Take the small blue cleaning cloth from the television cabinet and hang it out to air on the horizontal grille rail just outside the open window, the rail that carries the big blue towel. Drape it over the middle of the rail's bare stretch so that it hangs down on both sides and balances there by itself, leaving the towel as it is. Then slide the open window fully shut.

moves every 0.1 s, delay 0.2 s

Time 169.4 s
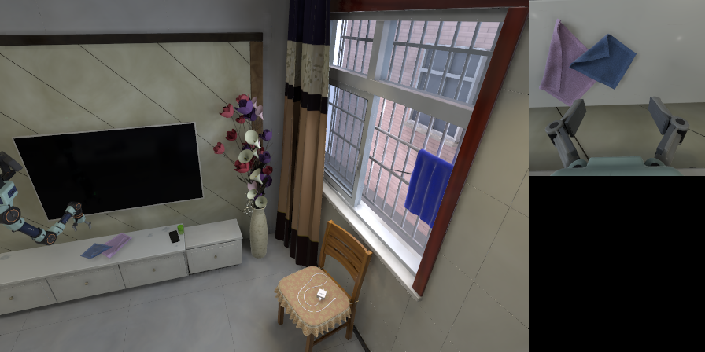C527 R130876727500600500404500471096e115836655

hold
B500495500
B500483500
B501467500
B501455500
B501449500
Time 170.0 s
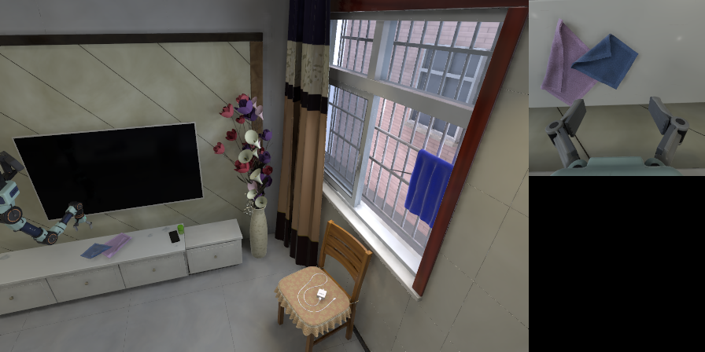C527 R134876728500600500404500471096e118836655

B501449500
B501457500
B501470500
B501485500
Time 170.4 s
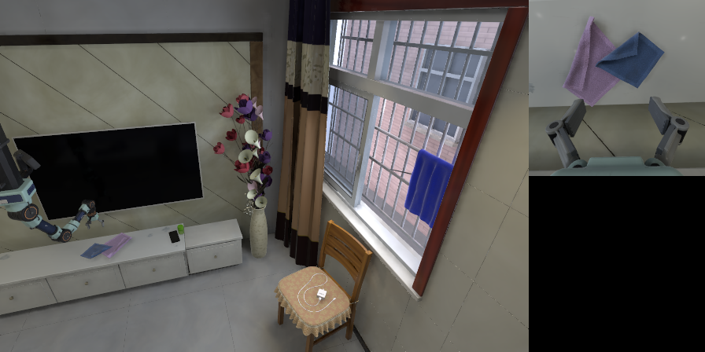C527 R156876736500600500404500471096e138836662

hold
hold
hold
hold
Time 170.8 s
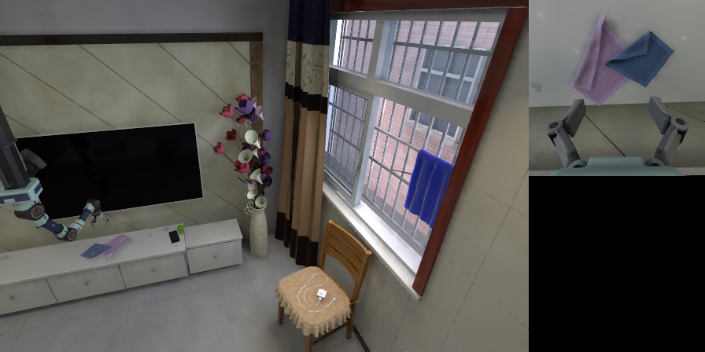C527 R161876738500600500404500471096e146836665

hold
hold
R493507498500504500500
R485514496500508500500
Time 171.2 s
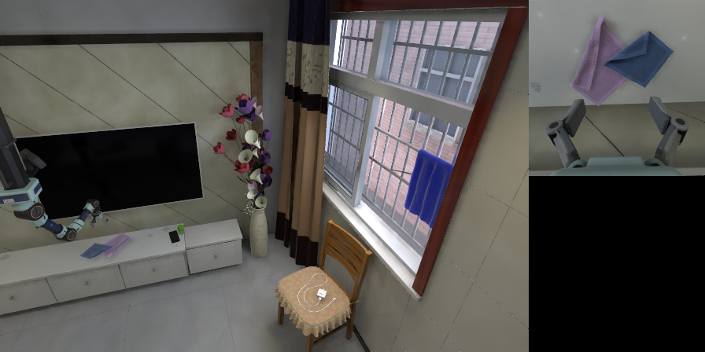C527 R160876737500600500404500471096e146836665

R475523493500512500500
R467532490500516500500
R462537489500520500500
R459540488500522500500
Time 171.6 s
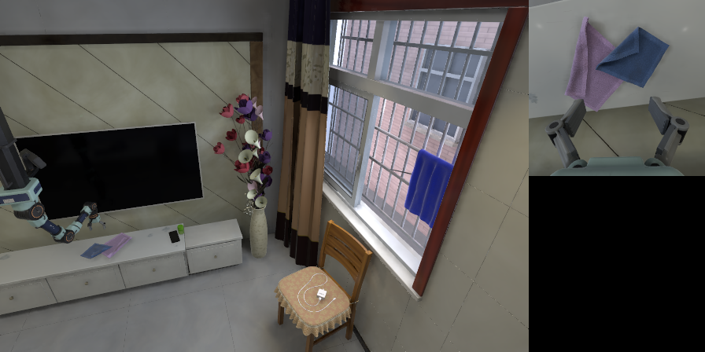C527 R153884735500600500401500485096e143838661

R461537489501520501500
R467531491501517501500
R476524493500513501500
R484515496501508501500
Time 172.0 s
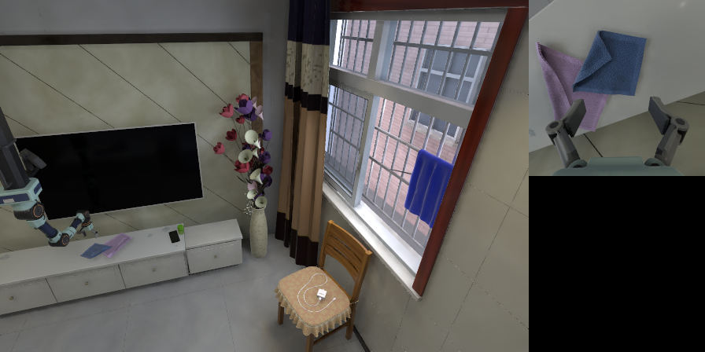C527 R136900730500600500401500516096e138841655

R493507498501504500500
R498503498500501500500
hold
hold
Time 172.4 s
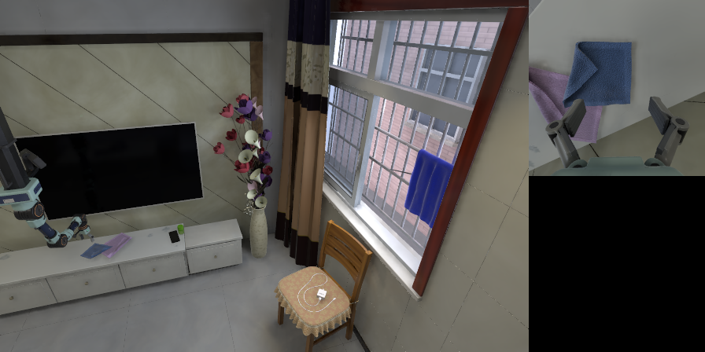C527 R130906729501600500404501526096e135842653

R500507500500500500460
R499516500500500500460
R498525500500501500460
R498532499500501500460
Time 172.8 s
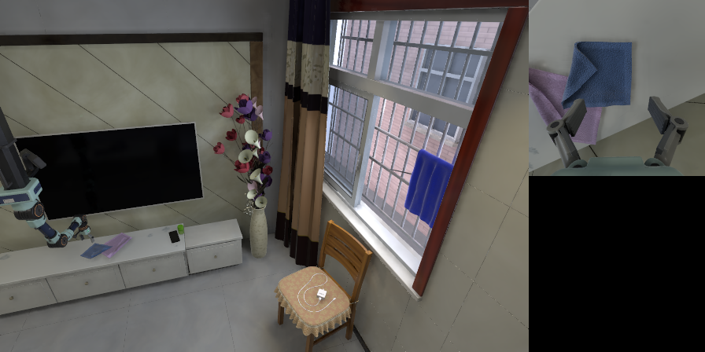C527 R130908729500600500404500526091e136841653

R499534499500501500471
R499531499
R499525500
R499518499
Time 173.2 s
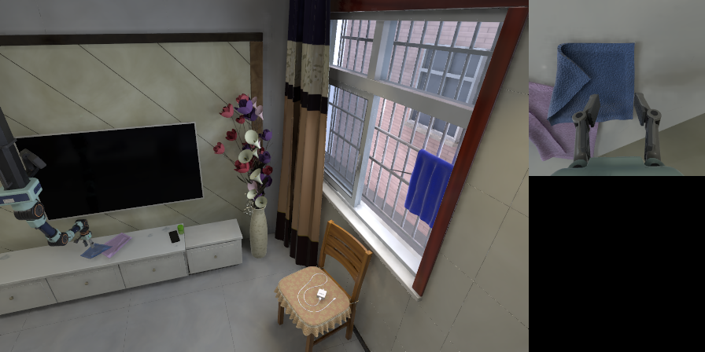C527 R129922728500600499404501528056e135840656

R500513500
R500509500
R500505500
hold
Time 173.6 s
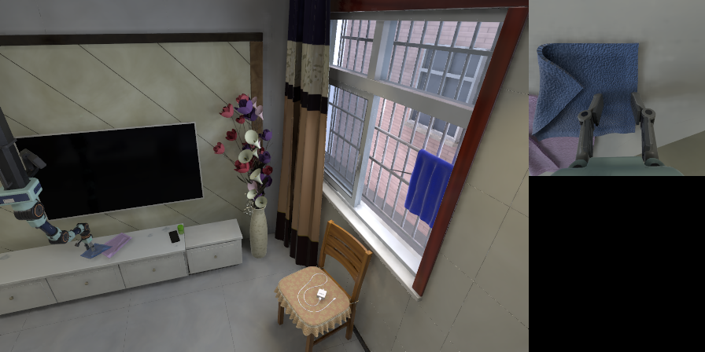C527 R129929728500600499404500528045e135839659

hold
R501504499501501500490
R501504499501501501490
R500504499500500501490
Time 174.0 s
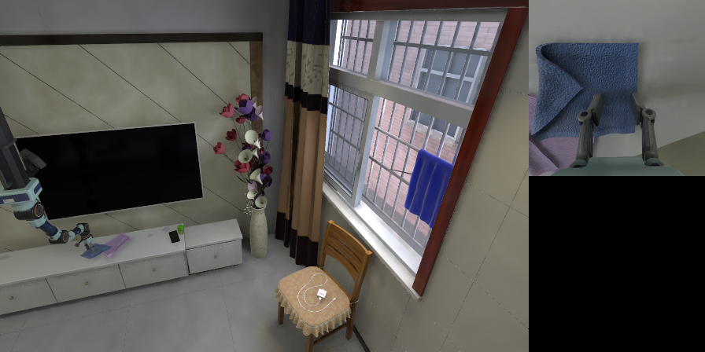C527 R129930728500600500404500528045e135839660

R500505498499500500490
R500505498500500500490
R500505497500500500490
R500505497500500500490
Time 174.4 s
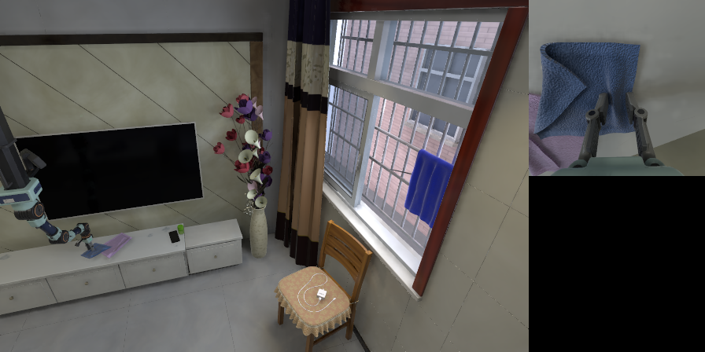C527 R129929729500600500404500529026e135839660

R499505497500500500490
R499505497500500500492
R500505497499499501494
R500505497499499501495
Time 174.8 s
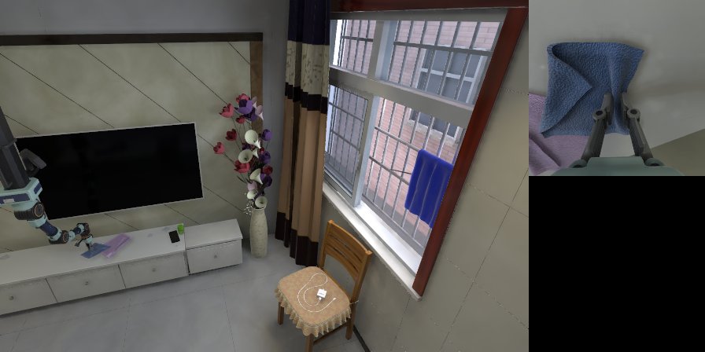C527 R129929729500600501404500529011e135839659

R500505497500500500500
hold
hold
hold
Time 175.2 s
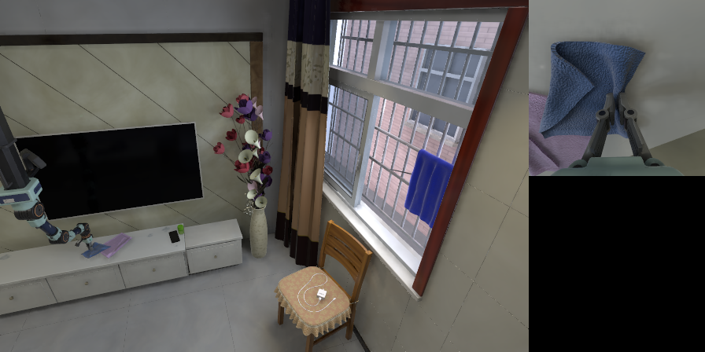C527 R129929729500600501404500528006e135839659

R500505497499500500490
hold
hold
hold
hold
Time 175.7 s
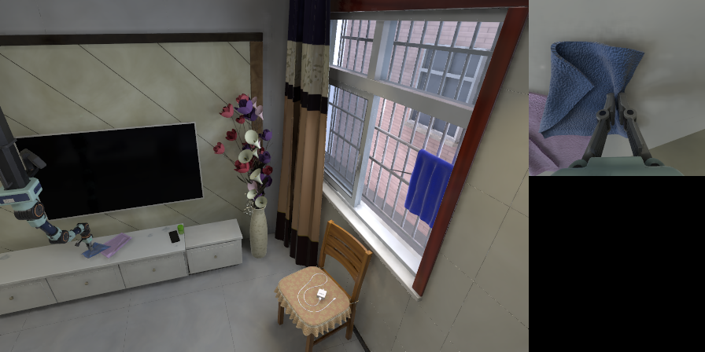C527 R129929729500600500404500528004e135839660

R500504497
R500501497e500497499
R500497497e500492500
R501492497e500487500
R501485499e500483500
R500481501e500480500
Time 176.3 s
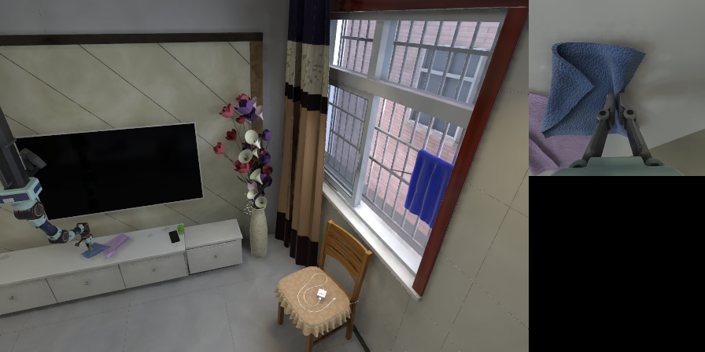C527 R129929728500600500404500528004e135838660

R499478501e500480499
R500475500e500481496
R500476499e501481497
R500480500e500480499
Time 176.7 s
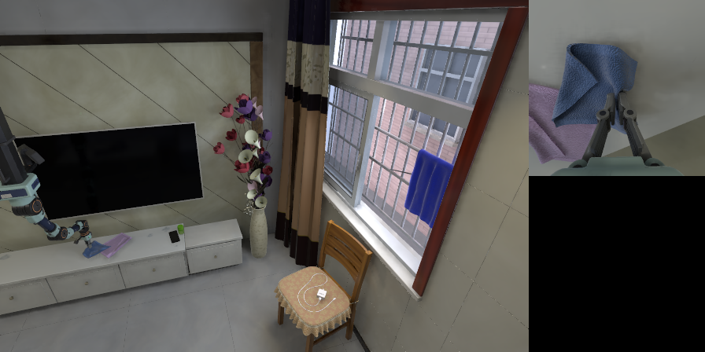C527 R129921728500600500404500528004e135830659

R500482500e500481500
R500482500e500481500
R500481500e500481499
R500481500e500481499
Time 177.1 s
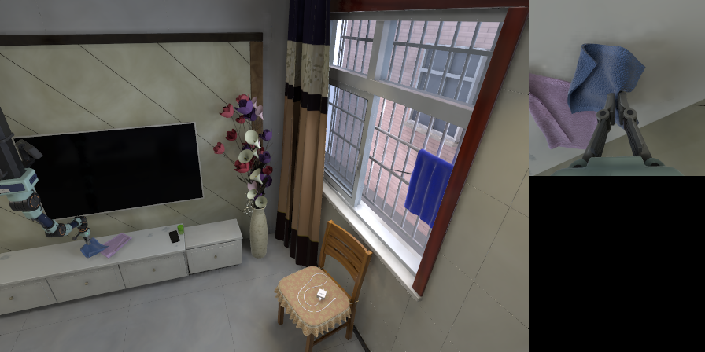C527 R129911728500600500404500528004e135822659

R500482500e500481500
R500482500e500480500
R500482500e500480500
R500480500e500480499
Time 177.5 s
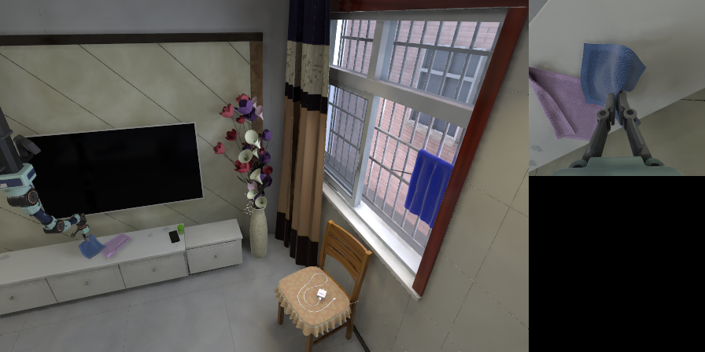C527 R129903728500600500404500528004e135813659

R500480500e500480499
R500481500e500481499
R500481500e500481499
R500482500e500480500
